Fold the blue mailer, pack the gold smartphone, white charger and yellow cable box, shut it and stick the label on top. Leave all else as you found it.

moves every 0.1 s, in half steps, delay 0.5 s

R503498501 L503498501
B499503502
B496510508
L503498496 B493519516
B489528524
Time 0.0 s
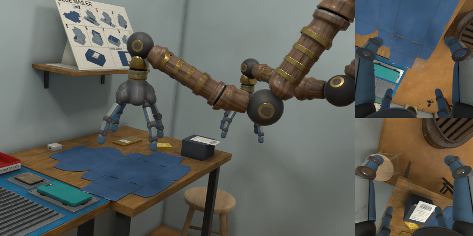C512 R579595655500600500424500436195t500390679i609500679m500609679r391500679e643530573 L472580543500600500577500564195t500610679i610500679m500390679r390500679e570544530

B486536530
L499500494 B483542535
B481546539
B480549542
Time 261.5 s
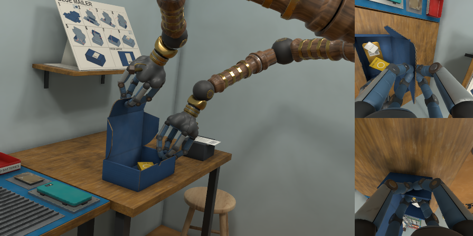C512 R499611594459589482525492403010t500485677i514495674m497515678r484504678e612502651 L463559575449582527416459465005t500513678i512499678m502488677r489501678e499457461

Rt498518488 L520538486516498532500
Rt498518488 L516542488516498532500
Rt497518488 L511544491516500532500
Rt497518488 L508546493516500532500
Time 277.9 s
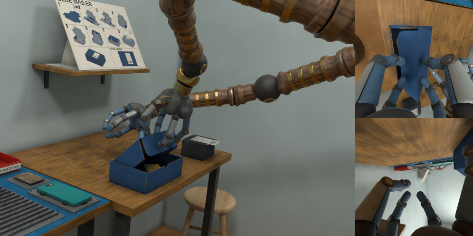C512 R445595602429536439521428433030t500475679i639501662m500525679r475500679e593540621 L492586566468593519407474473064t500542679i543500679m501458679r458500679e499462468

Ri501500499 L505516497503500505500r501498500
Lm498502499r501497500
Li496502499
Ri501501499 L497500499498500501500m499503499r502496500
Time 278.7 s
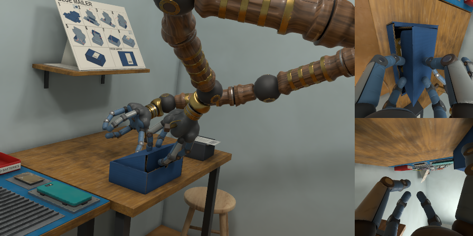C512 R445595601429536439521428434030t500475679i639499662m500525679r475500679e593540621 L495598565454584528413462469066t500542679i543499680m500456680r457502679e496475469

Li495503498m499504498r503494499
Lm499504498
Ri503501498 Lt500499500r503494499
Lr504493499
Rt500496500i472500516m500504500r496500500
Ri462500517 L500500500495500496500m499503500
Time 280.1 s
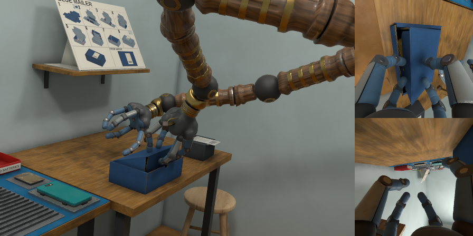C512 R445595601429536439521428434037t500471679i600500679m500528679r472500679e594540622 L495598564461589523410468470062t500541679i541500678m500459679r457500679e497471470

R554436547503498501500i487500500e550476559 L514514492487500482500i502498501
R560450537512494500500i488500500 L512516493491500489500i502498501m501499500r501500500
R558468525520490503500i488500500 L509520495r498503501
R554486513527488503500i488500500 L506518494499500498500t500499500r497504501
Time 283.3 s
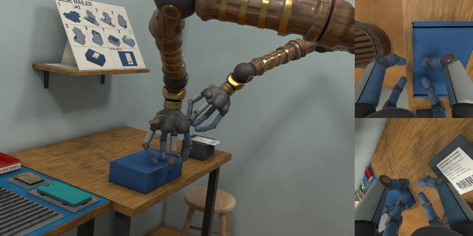C512 R526584629439579505571557458038t500471678i529500679m500529679r472500679e656487667 L500604561499600500403499475063t500541679i541500679m500459679r458501679e497476474

R553524504534486504500 Lr498499502
R554526506534486504500
R552526507535486505500
R552526507535488505500
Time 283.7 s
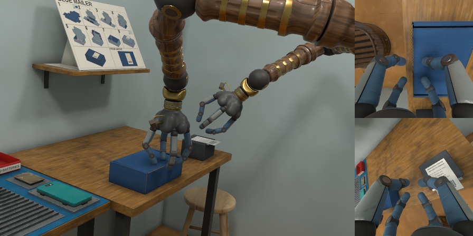C512 R537585632435574518572567483038t500471678i529500679m500529679r472500679e664489667 L500604562500600500403499475063t500542679i541500679m500459679r458501679e497477474

R551526505534488504500 Lr497498501
R551526505534486504500
R550524506532486505500
R540520505525490504500e541536488
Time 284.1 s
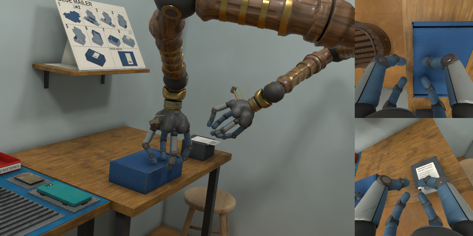C512 R549590634430565529570571509038t500471678i529500679m500529679r472500679e673495667 L500604562500600500403500475064t500542679i541500679m500459679r458501679e497477474

R527512503517494502500e537534488
R513506499510496501500e519520494
Re506506499
Lr497498501
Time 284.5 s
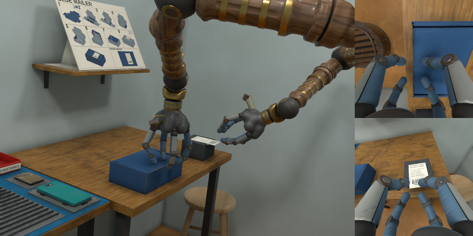C512 R560596636425554537565567535038t500471678i529500679m500529679r472500679e682503665 L500604562500600500403500475064t500542679i541500679m500459679r459501679e497477473

hold
hold
hold
R499498498 Lr496498502
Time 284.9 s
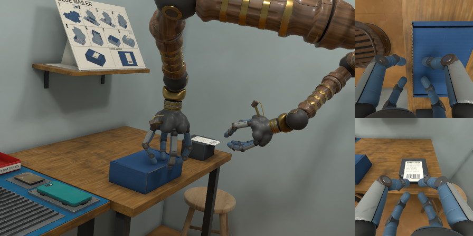C512 R566599637421547540561563548038t500471678i529500679m500529679r472500679e690509663 L500604562499600500403499475064t500542679i541500679m500459679r458501679e497477473

hold
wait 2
R494504501 L501496497t500495500i494500500m500505500r505499500
R486512503 L500488496t500489500i489500500m500510500r511500500
R479520507500502500500 L487474493499500498500t500488500i488500500m500511500r513500499
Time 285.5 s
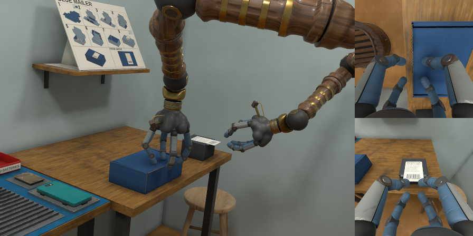C512 R566599637421547540561563548038t500471678i529500679m500529679r472500679e691509663 L500604562499600500403499475064t500542679i541500679m500459679r458500679e497477473

R472524511 L473464488t500488500i488500500m500512500r513501500e499484487
R472522511 L445464480498500497500t500495500i494500500m500505500r506500500e498488480
R475518512 L422466473497500495500t500495500i495500500m500505500r505500500e495504475
R475510509 L411468468496500493500t500494498i491500496m500508497r509500496e495510475
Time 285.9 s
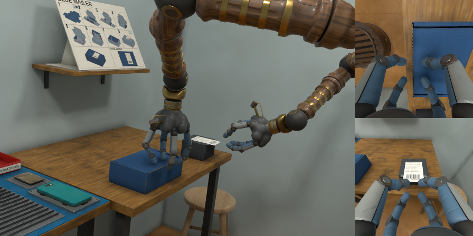C512 R565600638421547540561563548038t500471678i529500679m500529679r472500679e690510663 L500603561500600500403500475059t500539679i539500679m500461679r460499679e497477473

R477502508 L408468467496500493500t500484492i476500487m500523488r524500487e495516480
R480500509 L408468467496500493500t500498499i496500498m500503498r504500498e497514490
R482500508 L413470469497500495500t500505503i507500504m500495504r493500504
R487498505 L431476475498500497500t500509505m500489507r487500507
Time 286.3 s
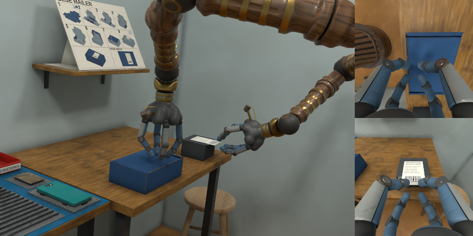C512 R559605641422547541562563547038t500471678i529500679m500529679r472500679e685514663 L491596559502600499403501475036t500527679i527500679m500472679r473500679e497473470

R492498502 L455484482
R497498502 L478490489498500501500
Lm500499500
hold
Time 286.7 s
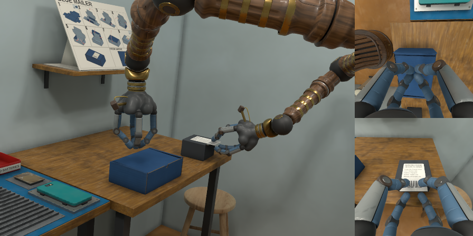C512 R554606643421547541562563547038t500471678i529500679m500529679r472500679e681515663 L471590552508600496403506475014t500518675i514500673m500484673r486500673e496475464

hold
hold
hold
L500500496
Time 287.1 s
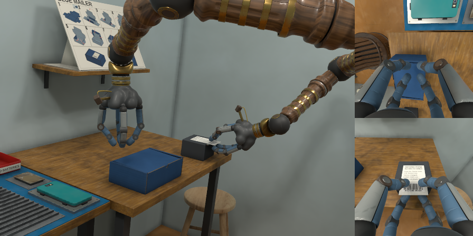C512 R552606645421547541562563547038t500471678i529500679m500529679r472500679e679515663 L462587549509599495403508475029t500525679i524500679m500476679r476500679e495477463

hold
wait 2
Rt500504500i495500500m500495500r505500500
hold
Rt500504500i495500500m500495500
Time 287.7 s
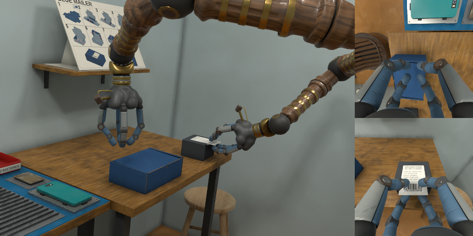C512 R552606645421547541562563547038t500471678i529500679m500529679r472500679e679514663 L462587549509599495403507475030t500525679i524500679m500475679r475500679e495477463

Rt500504501i494500500m500495500r505500500
Rt500504500i495500500m500495500r505500500
Rt500505500i494500500m500495500r505500500
Rt500505500i494500500m500494500r505500500
Rt500505500i494500500m500494500r505500500
Rt500505500i494500500m500494500r505500500
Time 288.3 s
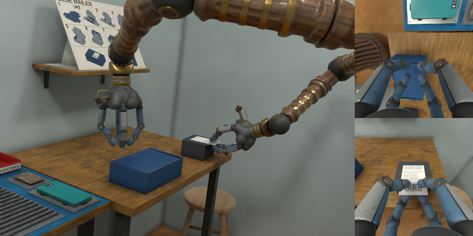C512 R552606645421547541562563547030t500475678i524500679m500525679r476500679e679515663 L462587549509599495403507475030t500525679i524500679m500475679r475500679e495477463

Rt500505500i498500499m500494500r506500500
Rt500505500i499500499m500494500r506500500
Rt500505500m500493499r507500499 L501500497
R501498497t500502498i494501497m500495497r504500497
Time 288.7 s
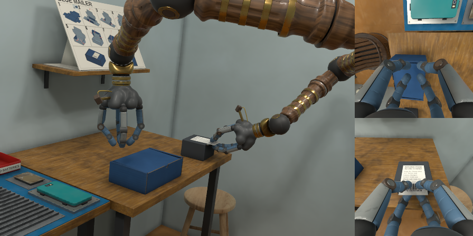C512 R552606645421547541562563547019t500481679i518500679m500519679r481500679e679515663 L462587549509599495403507475030t500525679i524500679m500475679r475500679e495477463

Rt500505496i488500494m500490493r509500493
Rt500509494i484501492m500485490r514500490
Rt500510494i484501492r515500491
Ri486502492
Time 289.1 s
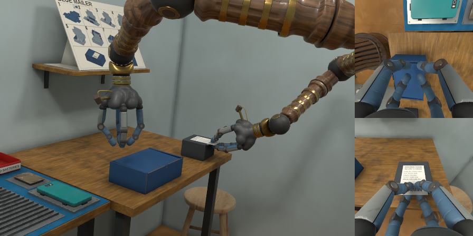C512 R552606645421547541562563547008t500486679i516499680m500514680r486500680e679515663 L462587549509599495403507475030t500525679i524500679m500475679r475500679e495477463

Ri486503492
hold
hold
R501496497
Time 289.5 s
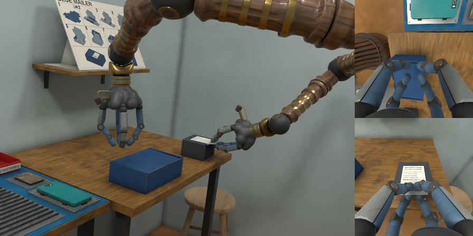C512 R552606645421546541562563547004t500487678i513498679m500511679r489500678e679514663 L462587549509599495403507475030t500525679i524500679m500475679r475500679e495477463

R497490499
R494478501
R489468504t500506496i488501492m500487492r513500492
R484462504t500507496i487500492m501485491r515499491
R484460504
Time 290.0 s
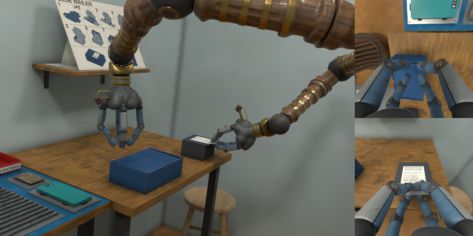C512 R552606645421546541561563548003t500488678i512498679m500511678r489500678e679515663 L462587549509599495403507475030t500525679i524500679m500475679r475500679e495477463

R486458503t500506497
R489458504
R490458503
R489472504
